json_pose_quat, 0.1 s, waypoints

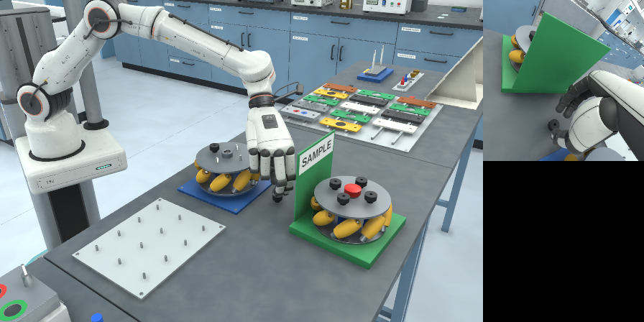R 674 430 48, 3 -1 -100, 94 -34 3, 34, tips 21 39 177, 33 94 178, 9 94 178, -14 57 94, -30 55 84. Camera 1399 -117 616, -75 45 -48, 53 85 -2
{"arm": {"position": [0.674, 0.430, 0.048], "rotation": [0.012, 0.819, 0.573, 0.009], "gripper": 0.034, "thumb": [0.021, 0.039, 0.177], "index": [0.033, 0.094, 0.178], "middle": [0.009, 0.094, 0.178], "ring": [-0.014, 0.057, 0.094], "little": [-0.030, 0.055, 0.084]}}

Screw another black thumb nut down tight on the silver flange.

{"arm": {"position": [0.674, 0.430, 0.029], "rotation": [0.012, 0.821, 0.570, 0.008], "thumb": [0.021, 0.040, 0.177], "index": [0.033, 0.095, 0.178], "middle": [0.009, 0.093, 0.178]}}
